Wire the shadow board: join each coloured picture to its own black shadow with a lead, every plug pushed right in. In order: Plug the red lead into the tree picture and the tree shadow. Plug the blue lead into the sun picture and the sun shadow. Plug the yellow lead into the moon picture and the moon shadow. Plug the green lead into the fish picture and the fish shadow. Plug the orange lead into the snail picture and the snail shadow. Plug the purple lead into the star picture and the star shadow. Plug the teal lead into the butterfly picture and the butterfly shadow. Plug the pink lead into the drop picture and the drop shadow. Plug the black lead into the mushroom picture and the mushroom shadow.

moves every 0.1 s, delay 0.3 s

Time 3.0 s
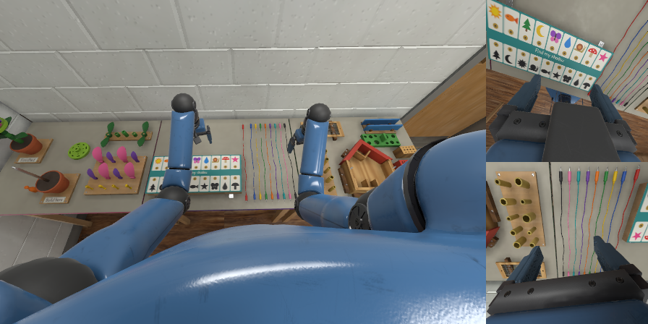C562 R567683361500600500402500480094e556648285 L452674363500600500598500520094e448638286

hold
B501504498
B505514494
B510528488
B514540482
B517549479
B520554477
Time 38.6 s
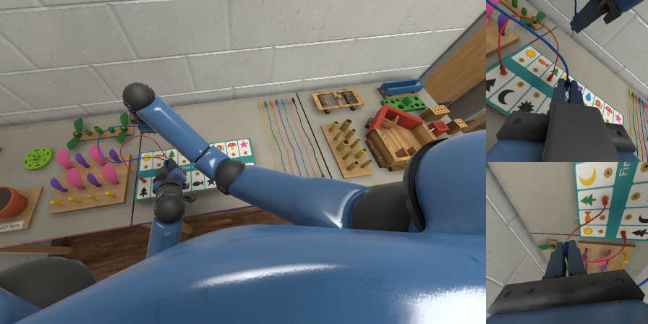C562 R412641355464590524514530406011e493618299 L432652327465546582582473550011e441646203

R488547484491504505500 L495522499494497505500
R494541489494503504500 L497517499496498503500
R497531493496502503500 L498513499497498503500
R498522496497502502500 L498509499498499502500
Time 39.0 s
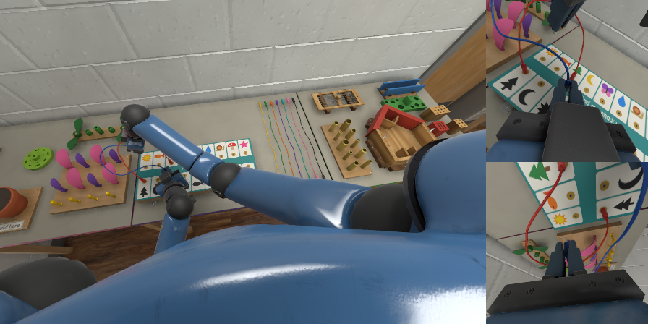C562 R398658342454589506503508400011e491618296 L426666325450549571579493561011e440647205

R499512498 L499505499499500501500
R500505500
hold
hold
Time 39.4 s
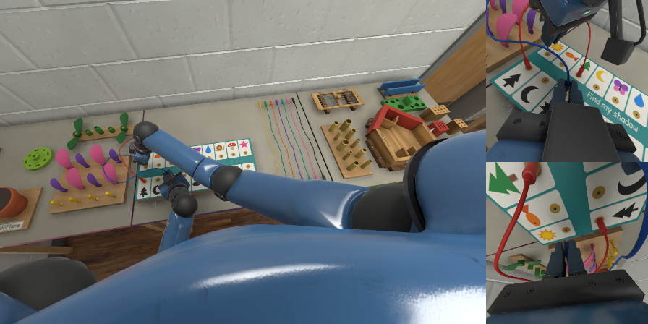C562 R395672338450587501499501400011e492620295 L424672325446550568578499563011e440648207

hold
hold
hold
R501499500 L501500501
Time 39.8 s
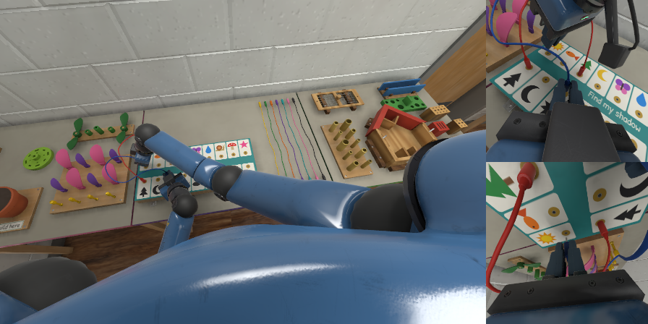C562 R395674338450587501499500400011e492620295 L424673325446550567578500563011e440648207

hold
hold
L500499500
hold
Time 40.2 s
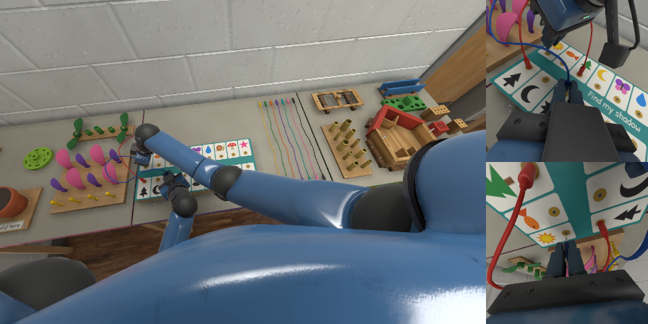C562 R395673338450587501499500400011e492620295 L424673325446550567578500563011e440648207

R500500500 L500500499
R500503499 L500503499
R500506499 L499505500
R500506499 L499506500
R500506500 L500506500
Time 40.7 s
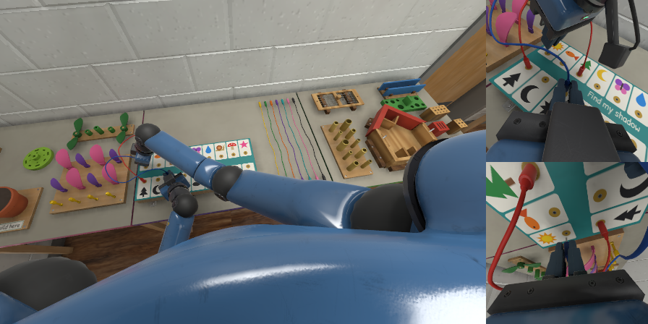C562 R395674338450587501499500400011e492620295 L424673325446550568578500563011e440648207

R500507499 L500507499499499500500
R500508499499500499500 L500507500
R501506499 L500505500499500500500
R501503499
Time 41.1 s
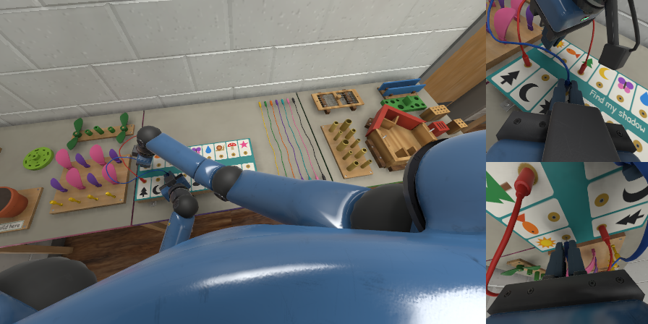C562 R395677338450587501499500400011e492620295 L424676325445550567578500563011e440648207

hold
L500503499499500499500
R501502499 L500504499
R501505499 L499506499
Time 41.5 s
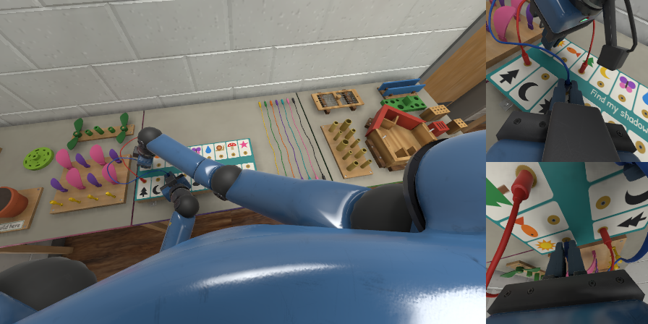C562 R395678338450587501499500400011e492619295 L424676325445550567577500563011e440648208

R501509499 L499509499498500499500
R501511499499500498500 L499510499
R502513498 L499512499497499499500
R502514498499500497500 L498514499496499498500
R502514498 L498515499
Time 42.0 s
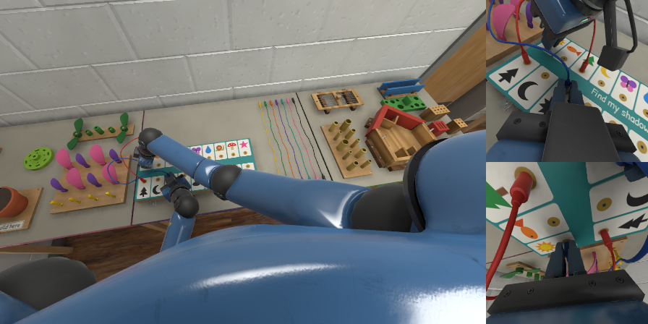C562 R395679338450587501498500400011e491619296 L424678325445550567577500563011e440648208

R502515498
hold
hold
hold
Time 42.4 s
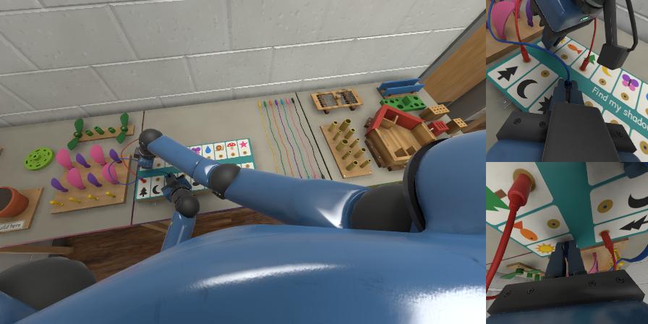C562 R394680339450587501498500400011e490618297 L423679326445550567577500564011e439648209

R501508499499499498500 L498506499498500499500
R501503500500500499500 L499502500499501499500
R501500500500500500500 L500499500500501499500
R501497500 L500497500501500500500
hold
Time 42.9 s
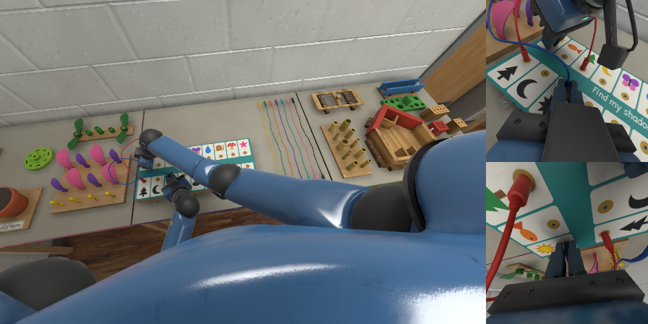C562 R394680339450586501498500400011e490618296 L424679326445550567577500564011e439648208

R500497500
hold
hold
R501499499 L501499499500500500500
